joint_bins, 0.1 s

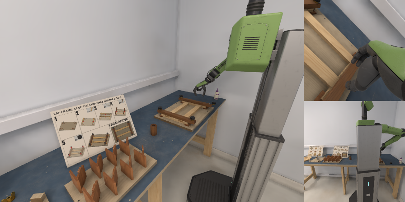R joints -54 77 121 -33 75, 301 -377 142, -2 -5 -100, 100 0 -2, 49, tips 15 15 124, 24 79 125, 6 79 125, -10 40 66. Torso joints 877. Base. Camera 129 873 567, 44 -82 -37, -89 -46 -3

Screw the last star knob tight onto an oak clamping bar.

128 128 128 128 128 129 128 128 128 128 128 128 128 128 128 128 128 128 128 128 128 119
